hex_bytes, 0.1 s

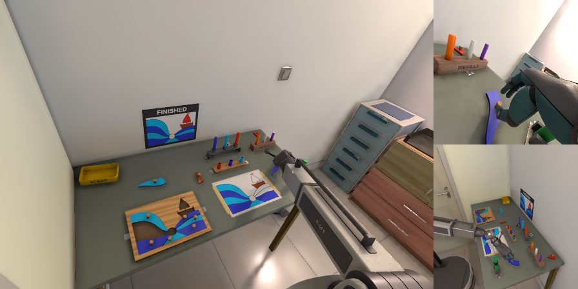R 472 794 898, 4 94 35, 63 -29 72, 29, tips 15 25 121, 24 70 123, 6 70 123, -9 31 78, -18 32 70. Base. Camera 851, 9 62 78, 99 -14 0

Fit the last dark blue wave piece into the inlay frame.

7F6808845800800800C33800800800800800800800800800800800800800800800800800800
